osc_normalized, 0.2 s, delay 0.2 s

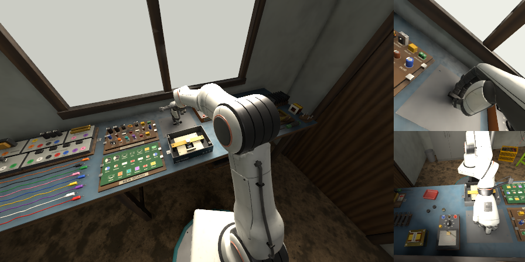R 673 343 24, 1 0 -100, 90 43 1, 8, tips 21 51 176, 34 80 178, 9 81 178, -14 60 80, -31 60 73. Base. Head 4 45. Camera 22 164 606, 70 5 -71, 8 -100 0

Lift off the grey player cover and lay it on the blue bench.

[0.000, 0.000, 0.000, 0.000, 0.000, 0.000, 0.82, -0.003, -0.041, 0.011, 0.002, 0.032, 0.007, 0.001, 0.030, 0.009, 0.003, -0.007, 0.002, 0.000, 0.000, 0.000, 0.000, 0.000, 0.000, 0.000, 0.000]
